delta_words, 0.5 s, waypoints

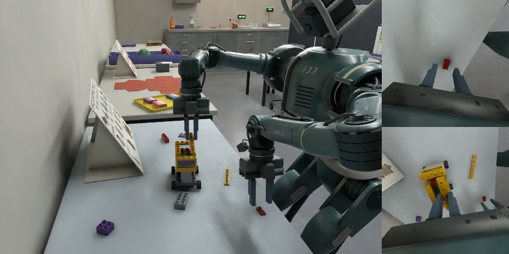R 2 376 903, 1 99 -17, 100 -1 4, 14. L 194 494 726, 3 98 -18, 97 1 25, 38. Base. Camera 533, 0 36 93, 100 0 0

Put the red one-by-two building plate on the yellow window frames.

R right 5 down 13 near 20 tipaway 0 close 14 L right 0 B500500500
